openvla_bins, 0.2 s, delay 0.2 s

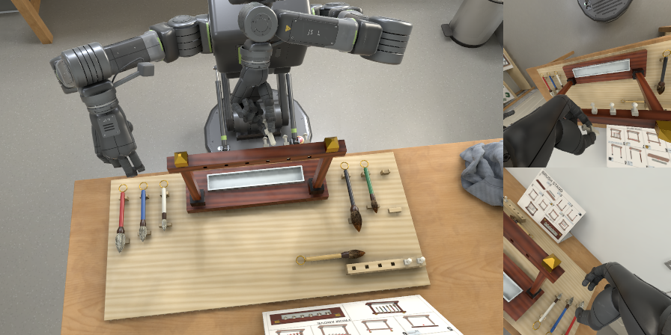R -258 -23 855, 1 40 91, 28 88 -39, 40, tips 15 19 124, 24 75 125, 6 74 125, -10 40 66, -21 39 59. L 34 -86 855, 33 94 -3, 51 -21 -83, 2, tips 15 -34 124, 16 -57 125, 7 -45 63, -10 -42 56, -22 -42 51. Base. Camera 1090, -2 -41 -91

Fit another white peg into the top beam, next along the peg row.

128 128 128 128 128 128 107 128 128 128 128 128 128 128 128 128 128 128 128 128 128 128 116 132 147 116 169 134 1 128 128 128 128 128 128 128 128 128 128 128 128 128 128 128 128 128 128
